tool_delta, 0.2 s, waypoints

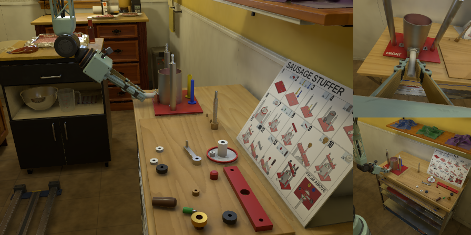R -155 459 1259, 76 64 10, 14 0 -99, 22. Base. Camera 1378, 0 41 91, 100 1 0

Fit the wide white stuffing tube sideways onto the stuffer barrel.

R495500504500500500496
